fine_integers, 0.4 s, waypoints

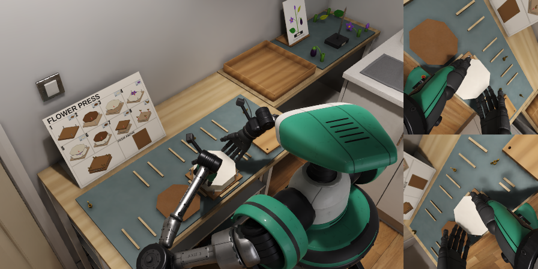R 428 -14 142, 20 88 -42, 36 -47 -80, 30, tips 55 104 75, 27 144 97, 5 153 102, -18 146 97, -40 122 86. L 417 12 142, 20 -88 -43, -36 -47 80, 30, tips 56 -104 74, 27 -143 97, 4 -154 102, -17 -145 97, -39 -121 88. Base. Camera -199 653 1173, 51 -48 -71, -68 -73 0
42776,-1386,14236,-20219,-2554,-4459,2953,5548,10379,7469,2676,14352,9686,455,15311,10194,-1810,14599,9652,-3973,12232,8557,41661,1167,14184,20263,-2577,4355,2985,5557,-10353,7409,2673,-14311,9702,448,-15367,10159,-1747,-14533,9711,-3934,-12093,8788,0,0,0

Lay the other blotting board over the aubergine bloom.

42543,-823,13075,-20118,-2430,-4513,2865,5556,10422,7496,2692,14297,9722,455,15209,10397,-1809,14153,10094,-3980,12221,8568,41566,1244,13025,20106,-2724,4254,2817,5559,-10356,7401,2666,-14303,9711,348,-15067,10559,-1747,-14133,10111,-3934,-11996,8785,-1,4,-2
